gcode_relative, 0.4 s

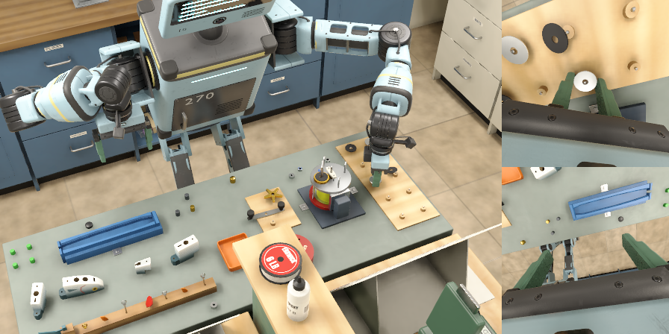R 374 -333 288, 0 -1 -100, -1 -100 1, 110. L 502 353 21, -1 1 -100, 87 -50 -1, 34. Base. Camera 1603 -481 1424, -65 26 -71, 39 92 -2

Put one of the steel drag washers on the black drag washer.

T2 G91 G1 X0.4 Y-20.3 Z71.9 A-0.1 B-0.1 C4.8 S24.4
